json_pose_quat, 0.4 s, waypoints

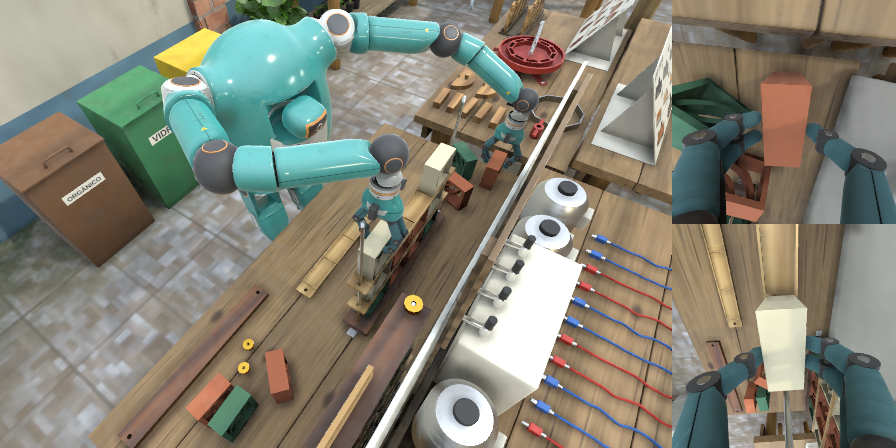R 526 -105 335, 5 -9 -100, 97 23 3, 39, tips 0 -28 145, 12 27 146, -12 28 146. L 478 562 97, -1 -9 -100, 97 25 -3, 49, tips 0 33 145, 12 -32 146, -12 -33 147. Base. Camera 839 -498 1049, -46 40 -80, 68 73 -3
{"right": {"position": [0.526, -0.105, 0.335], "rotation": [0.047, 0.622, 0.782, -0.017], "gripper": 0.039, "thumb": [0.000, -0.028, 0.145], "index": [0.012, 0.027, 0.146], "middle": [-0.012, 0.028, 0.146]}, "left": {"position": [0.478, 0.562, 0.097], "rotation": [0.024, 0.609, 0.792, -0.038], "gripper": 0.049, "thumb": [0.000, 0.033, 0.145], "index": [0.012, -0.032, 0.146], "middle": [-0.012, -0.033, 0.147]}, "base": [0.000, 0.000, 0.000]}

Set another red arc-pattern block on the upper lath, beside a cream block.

{"right": {"position": [0.527, -0.108, 0.358], "rotation": [0.048, 0.622, 0.781, -0.016], "gripper": 0.048, "thumb": [0.000, -0.033, 0.145], "index": [0.012, 0.033, 0.146], "middle": [-0.012, 0.033, 0.146]}, "left": {"position": [0.479, 0.562, 0.095], "rotation": [0.025, 0.609, 0.791, -0.042], "gripper": 0.024, "thumb": [0.000, 0.011, 0.140], "index": [0.012, -0.016, 0.143], "middle": [-0.012, -0.016, 0.143]}, "base": [0.000, 0.000, 0.001]}
